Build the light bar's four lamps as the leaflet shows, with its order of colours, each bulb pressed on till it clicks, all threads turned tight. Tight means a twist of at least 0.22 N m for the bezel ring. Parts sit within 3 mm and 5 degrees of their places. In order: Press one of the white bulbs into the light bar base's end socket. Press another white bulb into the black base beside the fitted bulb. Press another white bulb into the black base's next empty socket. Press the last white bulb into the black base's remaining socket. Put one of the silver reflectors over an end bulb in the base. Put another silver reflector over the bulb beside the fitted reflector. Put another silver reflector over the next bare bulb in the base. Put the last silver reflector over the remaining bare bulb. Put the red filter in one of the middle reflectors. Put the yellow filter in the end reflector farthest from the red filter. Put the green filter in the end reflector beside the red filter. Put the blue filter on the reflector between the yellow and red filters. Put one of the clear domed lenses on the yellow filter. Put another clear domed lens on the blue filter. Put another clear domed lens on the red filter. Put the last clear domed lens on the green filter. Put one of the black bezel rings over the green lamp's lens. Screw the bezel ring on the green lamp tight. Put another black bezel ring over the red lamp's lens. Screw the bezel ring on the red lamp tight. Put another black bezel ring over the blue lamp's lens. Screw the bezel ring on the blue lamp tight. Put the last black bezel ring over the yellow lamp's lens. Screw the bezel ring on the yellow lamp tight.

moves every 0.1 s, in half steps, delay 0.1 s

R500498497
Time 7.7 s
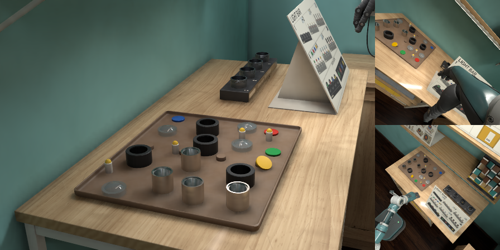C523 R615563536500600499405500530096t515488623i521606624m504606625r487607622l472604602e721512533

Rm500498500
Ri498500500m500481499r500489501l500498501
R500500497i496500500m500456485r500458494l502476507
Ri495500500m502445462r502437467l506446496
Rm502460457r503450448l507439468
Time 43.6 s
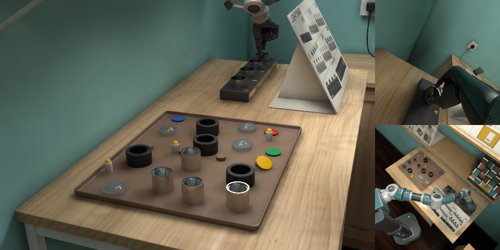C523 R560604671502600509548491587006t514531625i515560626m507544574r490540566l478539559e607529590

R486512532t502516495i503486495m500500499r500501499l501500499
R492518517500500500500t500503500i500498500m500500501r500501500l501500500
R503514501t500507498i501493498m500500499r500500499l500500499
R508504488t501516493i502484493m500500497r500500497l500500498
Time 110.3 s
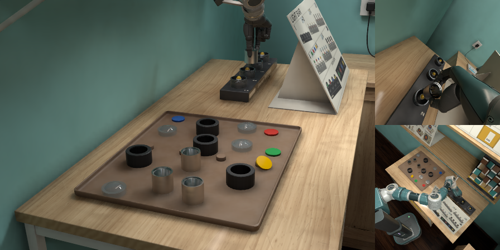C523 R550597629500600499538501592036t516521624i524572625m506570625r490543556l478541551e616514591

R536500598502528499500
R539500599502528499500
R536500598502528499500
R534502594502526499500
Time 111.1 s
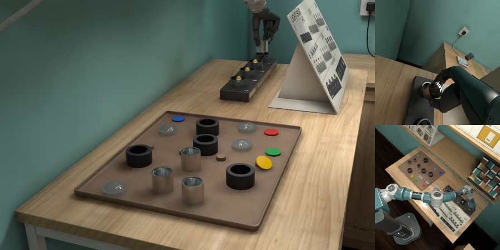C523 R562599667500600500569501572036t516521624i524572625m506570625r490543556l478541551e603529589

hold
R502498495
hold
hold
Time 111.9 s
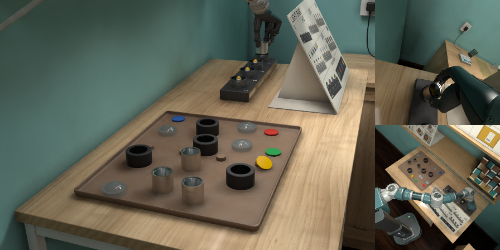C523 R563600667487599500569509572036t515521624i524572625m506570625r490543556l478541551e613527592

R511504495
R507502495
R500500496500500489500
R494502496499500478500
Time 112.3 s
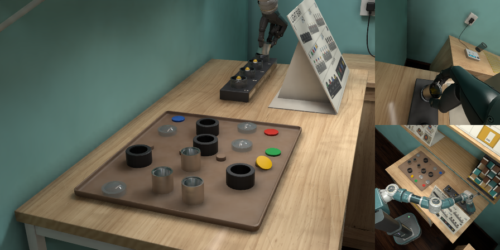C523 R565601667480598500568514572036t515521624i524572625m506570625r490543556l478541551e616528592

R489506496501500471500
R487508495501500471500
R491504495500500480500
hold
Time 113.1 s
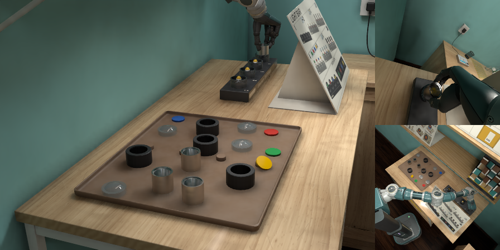C523 R563603667500600500569500572035t515521624i524572625m506570625r490543556l478541551e602532589

R503498492
R502496490
R502496490
hold
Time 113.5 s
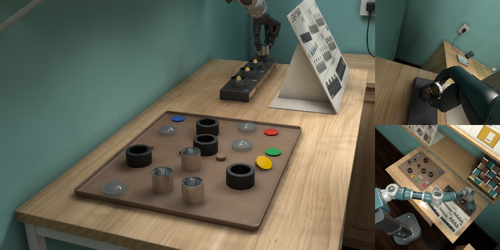C523 R563603667500600500569500572036t517521625i524572625m506570625r490543556l478541551e603531589

hold
R499508494t500518496
R499516492
R499518492
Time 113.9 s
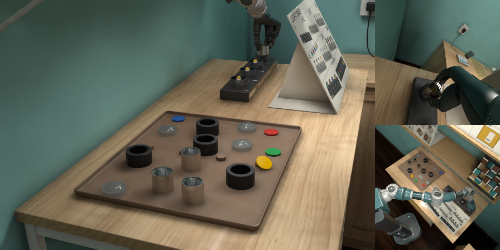C523 R563604667500600500569500572035t517521625i524572625m506570625r490543556l478541551e602533589

R499514494
R501512493
R501508493
hold
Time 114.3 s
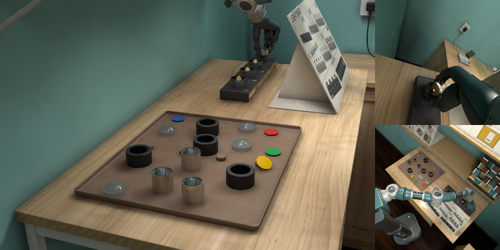C523 R563607667500600500569500572035t516521625i524572625m506570625r490543556l478541551e601535588

hold
Rt500513497i499492498m500495499
R500504491t500505500i500497500m500498500
Rt500499500i500501500m500501500
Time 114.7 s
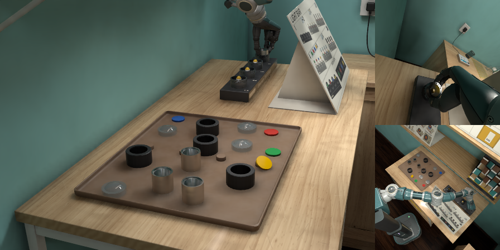C523 R563607667501600500569499572036t516520625i524573625m506570625r490543556l478541551e601535588

Rt500499500i500501500
Rt500498500i500502500m500502501
Rt500498500i500502500m500503501
Rt500495500i499506500m500508501r500499501l500499501
Rt499494499i499508499m500511501r500499502l501497503
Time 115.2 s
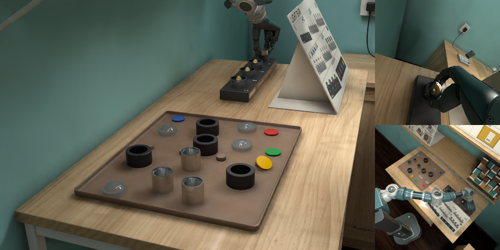C523 R563607666501600500569499572041t517517625i524576626m506571624r490543556l478541551e601535588

Rt499496500i500505500m500512502r500498506l500498505
Ri500501500m500512502r500499504
R503498497t499500500r500498506l500500502
R500478491m500499500r500499505l500501503
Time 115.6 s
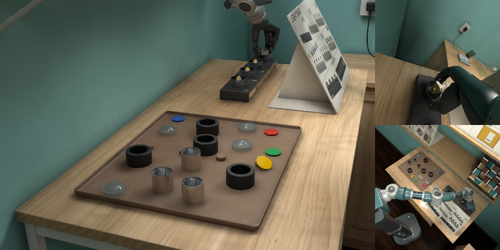C523 R562608666500600500569500572055t516513625i524581625m506584626r490541561l478539555e601535588

R496462480i500499500m500496500
R485464454500488500500m500496500l500500503
R470476426501476502500r500500501
R461486406501468502500m500499500l501500501e534450509
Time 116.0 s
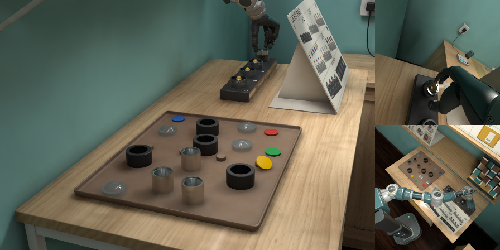C523 R560602661500600500565500576053t515513625i523581625m506581626r490540566l478539559e608526591

R455492397500466500500l501500501
R451498393500466500500
R451500393498466501500
R453498392498466501500
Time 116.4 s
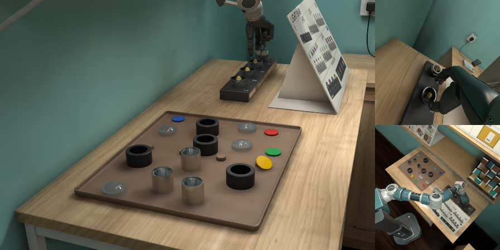C523 R550601640500600501545499589053t515513625i523580625m506581626r490540566l479539560e612518591

R456498393500468500500
R457498392500468500500
R457500392498466501500
R457498392498466501500
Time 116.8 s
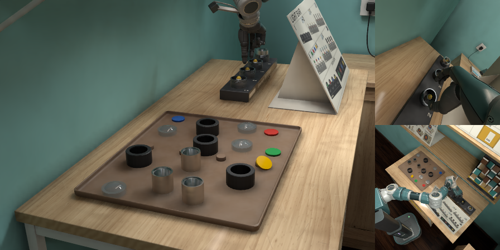C523 R541601618500600501523500597053t515513625i523580625m506581626r490540566l479539560e610514590

R457498392500466500500e472504495
R459498391500466500500
R459500391500466500500
R461500390500468500500
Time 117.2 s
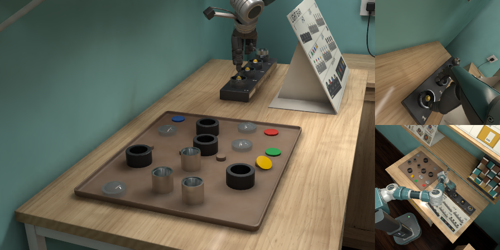C523 R533601596500600500498500600053t515513625i523580625m506581626r490540566l479539560e604514589

R463498390500468500500
R465498389498466501500e452514484
R466498391500466500500e452518484
R466500391500466500500
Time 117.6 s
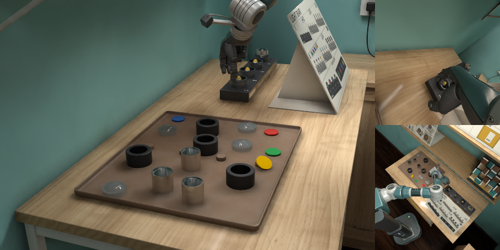C523 R525601573500600500475500597053t515513625i523580625m506581626r490540566l479539560e595516586

R465500389500466500500
R469500389500468500500
R471498388498468501500
R471498388498466501500
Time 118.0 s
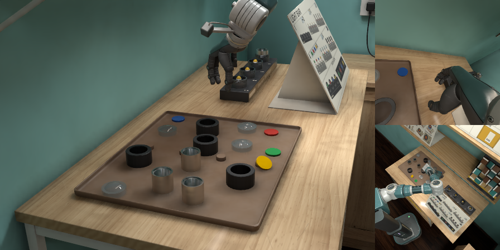C523 R518601550500600501453499588053t515513625i523580625m506581626r490540566l479539560e583518580

R473498387500466500500
R476500389500466500500
R476500389500466500500
R476498389500466500500
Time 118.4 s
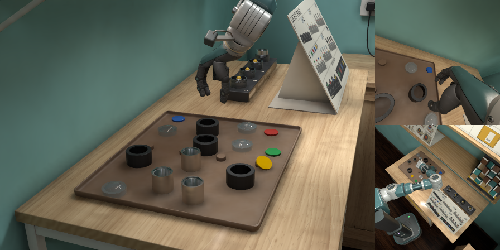C523 R512601527500600500432500574053t515513625i523580625m506581626r490540566l479539560e571522572

R478498390500468500500
R480498389498468501500
R482498388498466501500
R484498387498466501500
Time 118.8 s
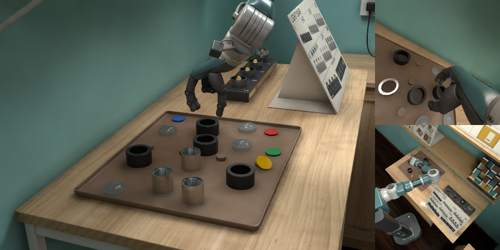C523 R507601504500600500417500556053t515513625i523580625m506581626r490540566l479539560e560527561

R485498389500466500500
R486498388501466502500
R486500388501468502500e460514432
R488502387498468501500
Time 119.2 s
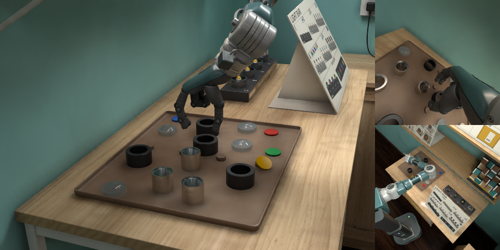C523 R503601480500600501406500534053t515513625i523580625m506581626r490540566l479539560e551531547

R486504388498466501500
R489516394500466500500
R491526404500468500500
R495534428498474501500
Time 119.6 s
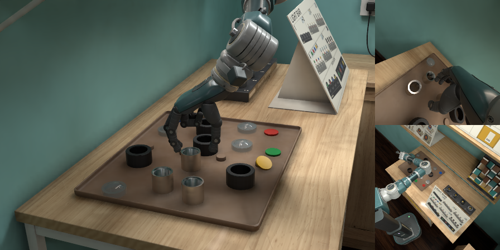C523 R500604457501600501401501510053t515513625i523580625m506581626r490540566l479539560e545535532

R499536457498480501500
R502524484
hold
hold
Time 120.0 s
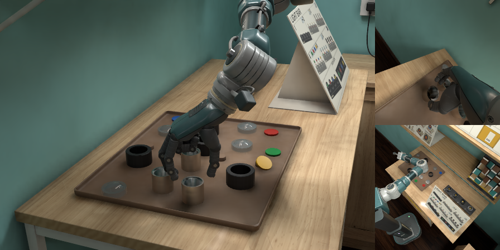C523 R499610449501600500400501499053t515513625i523580625m506581626r490540566l479539560e544537528

hold
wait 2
R502500504
R502500506
hold
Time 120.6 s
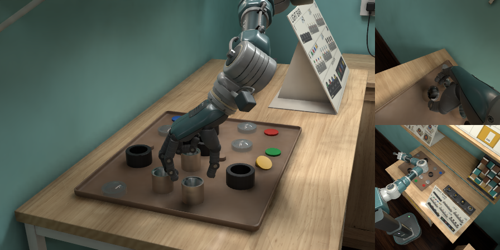C523 R499610449501600500400501499053t515513625i523580625m506581626r490540566l479539560e545537528

hold
hold
R502504504
R501510506
R501518506
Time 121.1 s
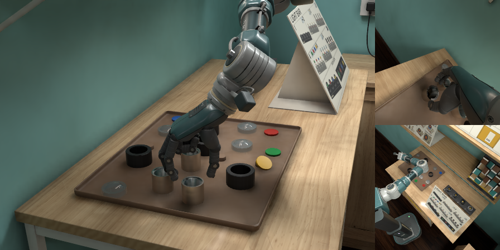C523 R499611450501600500400501499053t515513625i523580625m506581626r490540566l479539560e545537529

R503522503
R504522500
R504518498
hold
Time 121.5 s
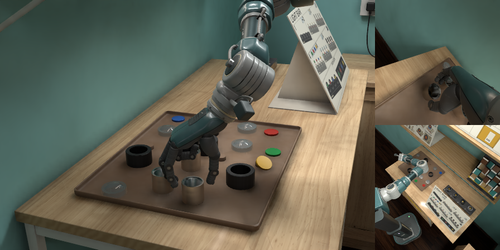C523 R499616451501600500400501499053t515513625i523580625m506581626r490540566l479539560e545539528

hold
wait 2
R503498501
Rt500505500i500495500m500494500
hold
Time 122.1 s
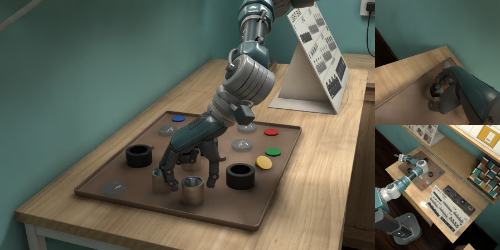C523 R499616451501600500400501499051t515514625i524579625m506579626r490540566l479539560e545539528

Rt500505500i500495500m500494500
Rt500504500i500495500m500494500
Rt500504500i500495500m500494500
Rt500504500i500495500m500494500
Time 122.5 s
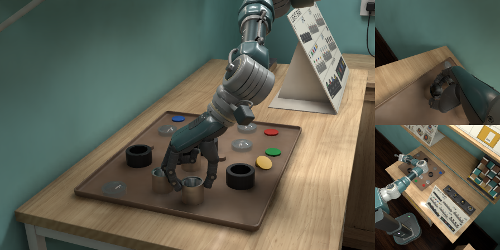C523 R499616451501600500400501499039t515519625i524573626m506572626r490540566l479539560e545539528

Rt500501500i500499500m500498499
Rt500508498i500497499m500496498r500500499l500500499
Rt501515497i499494499m500494498r500500497l500500497
Rt501519496i499492498m500492497
Rr500500497l501500497
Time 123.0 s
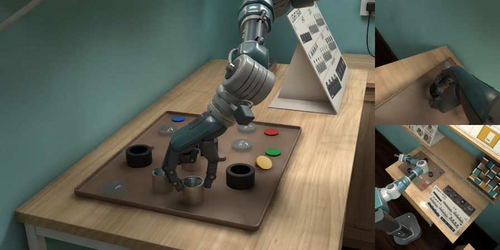C523 R499616451501600500400501499036t515520624i524572625m506571626r490540564l479539558e545539528

Rt501518496i499491498m500490497r500500497l501501498
Rr500500497l501501498
Rr500500497l500500498
hold
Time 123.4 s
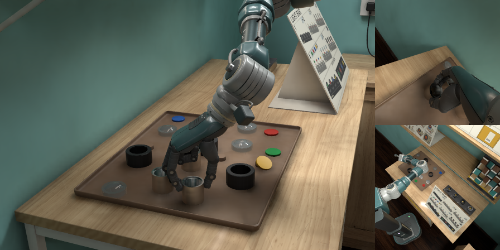C523 R499616451501600500400501499036t515520624i524571625m506570625r490540561l479540555e545539528

R503488501501502502500r500500497l500500498
R502470506501506502500
R504448520498514501500e501476517
R508434543500526500500r499501499l500501499
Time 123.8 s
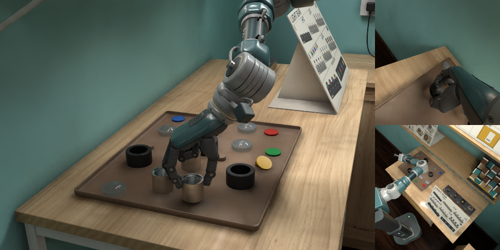C523 R499613451500600500400500502036t515520624i524571625m506570625r491540558l479540553e545537529

R511432570500532500500
R513444590500534500500
R513460606500534500500r500501499l500501499
R513470610500536500500
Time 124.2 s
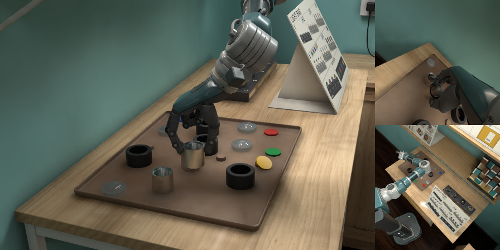C523 R501600467500600500403500524036t515520624i524571625m506570625r490541557l478541552e549532542

R514478614502536499500
R516484613502534499500r500502499
R516488613500534500500
R514492614500534500500
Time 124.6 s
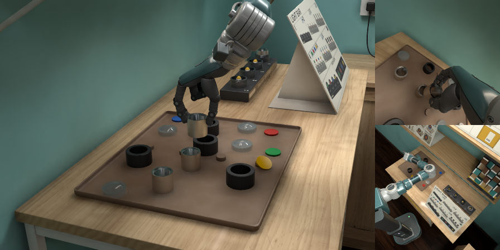C523 R503596490500600500412500547036t515520624i524571625m506570625r490542556l478542551e557529556

R515496615501534497500
R517498615501534497500
R519498614500534500500
R521498613500534500500
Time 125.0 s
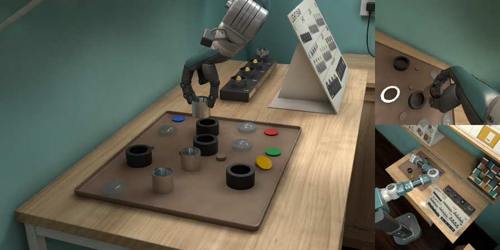C523 R506596514500600500426500568036t515520624i524571625m506570625r490543556l478542551e567524568

R525498613500536500500e553490547
R529498612502536499500
R530498609500534500500
R533500610502534499500
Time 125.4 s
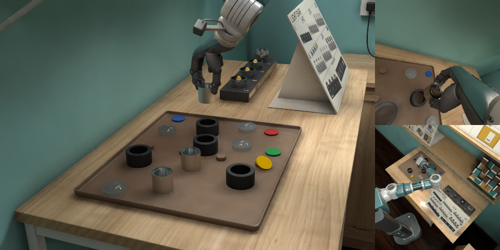C523 R510595537500600500446500584036t515520624i524571625m506570625r490543556l478542551e579522578

R534500609500534500500
R538498608500534500500
R540498607502534499500e556494528
R540498607502534499500e554494524
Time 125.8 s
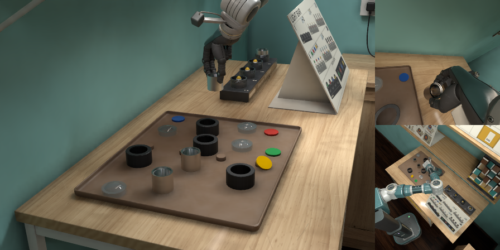C523 R517595561500600499468501595036t515520624i524571625m506570625r490543556l478542551e591518584

R542500606500534500500e550492520
R544500605502534499500e547492517
R545498603500534500500
R545498603500536500500
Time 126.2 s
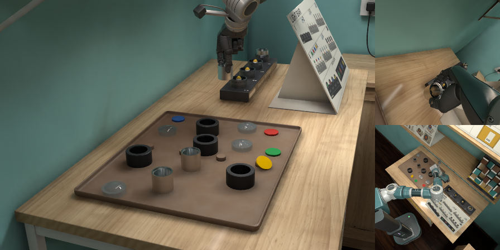C523 R526595583500600500492500600036t515520624i524571625m506570625r490543556l478542551e602517588

R545498603502536499500
R546500602502534499500
R548500601502534499500e529506507
R548498601500534500500e525512507
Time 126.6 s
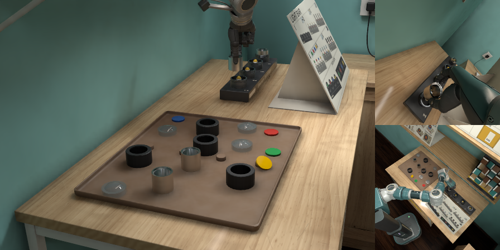C523 R535595605500600500517500598036t515520624i524571625m506570625r490543556l478542551e610516590

R548498601500534500500
R550500600502534499500
R549502599502534499500
R548502595502534499500
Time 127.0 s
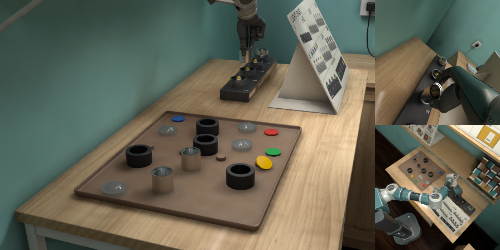C523 R545596627500600499541500591036t515520624i524571625m506570625r490543556l478542551e613518591

R541506580503530501500
R533514560503524501500
R520514535500516500500
hold
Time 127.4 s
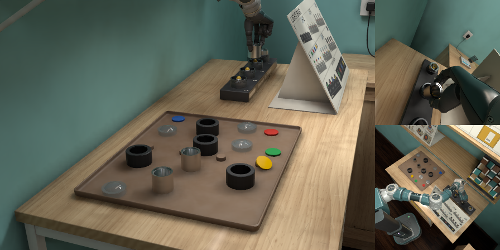C523 R553598644500600500558500581036t515520624i524571625m506570625r490543556l478542551e612522591

hold
hold
R503498497
hold
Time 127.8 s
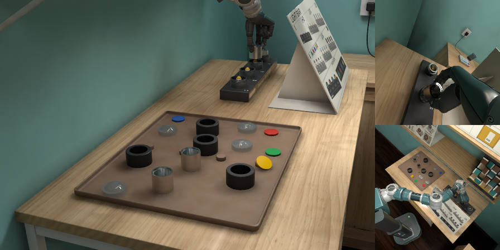C523 R553598644500600500560500580036t515520624i524571625m506570625r490543556l478542551e612522591

hold
R500498496
R499498494
hold
hold
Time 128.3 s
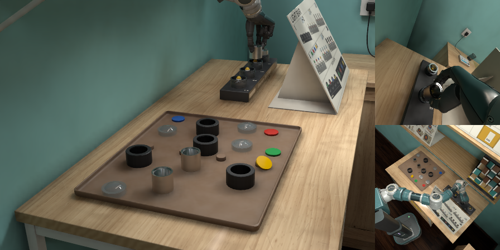C523 R553598644500600500560500580036t515520624i524571625m506570625r490543556l478542551e612522591

hold
R505506496498500516500
R507514495498500529500
R514514496496500532500
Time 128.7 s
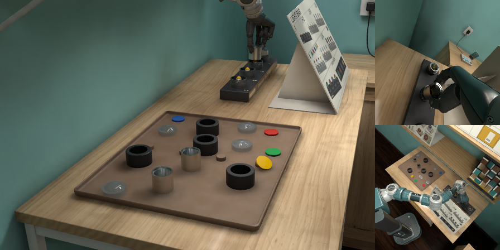C523 R553600644490599499559507580036t515520624i524571625m506570625r490543556l478542551e617523592

R514508496497500523500
R512504497498500512500
R507502497
R501500497502500488500
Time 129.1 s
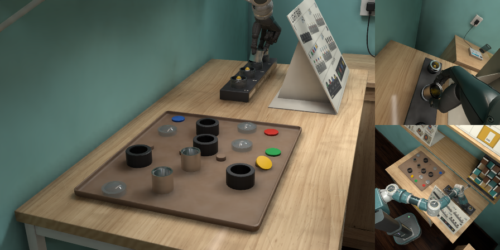C523 R555601644479598497558514580035t516520624i524571625m506570625r490543556l478542551e624524593

R494502496503500477500
R487506495503500472500
R487510495503500472500
R491506495503500481500
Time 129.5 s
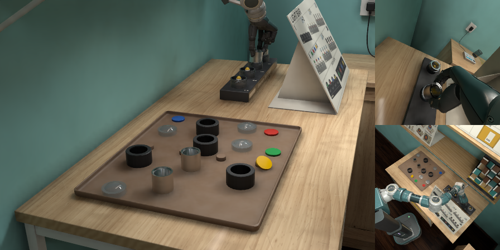C523 R554603644497600499560503580035t516520624i524571625m506570625r490543556l478542551e613524592

hold
hold
hold
hold
